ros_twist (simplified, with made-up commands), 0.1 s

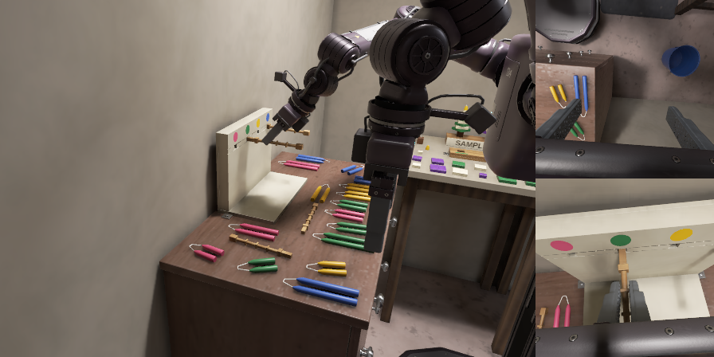R 658 35 190, 63 0 -78, 1 -100 0, 11. L 321 489 258, 0 0 -100, 0 100 0, 110. Base. Camera 301 953 501, 33 -86 -40, -93 -37 3

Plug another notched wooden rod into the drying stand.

right_twist: {linear: {x: 0.066, y: 0.004, z: 0.001}, angular: {x: 0.00, y: 0.00, z: 0.00}}
right_gripper: {position: 0.000}
left_twist: {linear: {x: 0.000, y: 0.000, z: 0.000}, angular: {x: 0.00, y: 0.00, z: 0.00}}
left_gripper: {position: 0.110}
cmd_vel: {linear: {x: 0.000, y: 0.000}, angular: {z: 0.00}}
